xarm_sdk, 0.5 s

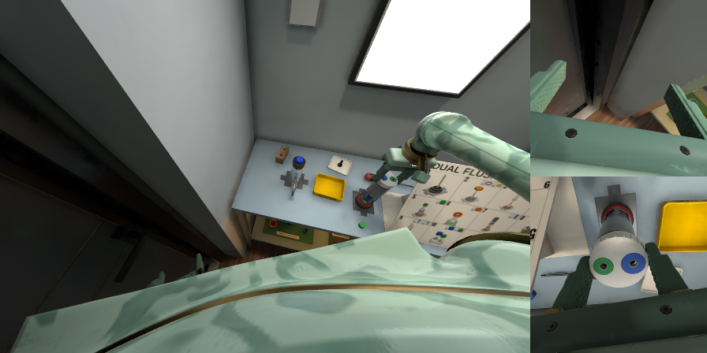R 305 -470 181, 0 0 -100, 32 95 0, 58. L 211 241 24, 76 20 -61, 25 -97 0, 110. Base. Camera 92 -15 671, 53 -11 -84, -21 -98 0
right.set_servo_cartesian([305.5, -470.0, 181.4, 179.8, -0.3, 161.4])
right.set_gripper_position(448)
left.set_servo_cartesian([210.6, 241.4, 23.7, -179.5, -52.2, 14.3])
left.set_gripper_position(850)
base.move(0.0, 0.0, 0.0)

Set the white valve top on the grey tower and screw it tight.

right.set_servo_cartesian([304.1, -470.8, 167.7, 179.9, -0.8, 161.4])
right.set_gripper_position(381)
left.set_servo_cartesian([210.8, 241.5, 23.6, -179.5, -52.2, 14.3])
